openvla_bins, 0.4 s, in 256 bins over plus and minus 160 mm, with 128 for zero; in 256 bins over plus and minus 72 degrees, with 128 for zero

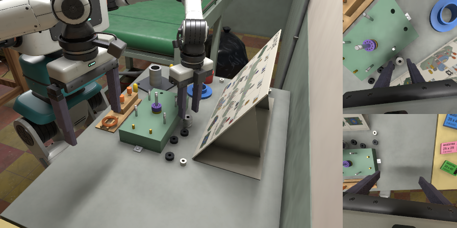R -173 17 614, -2 79 61, -54 51 -67, 128. L 54 -10 863, -2 79 61, 79 -36 50, 45. Base. Camera 577, 2 -79 -61

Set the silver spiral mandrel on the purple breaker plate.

128 128 128 128 128 128 255 128 145 142 128 128 128 89 128 128 128
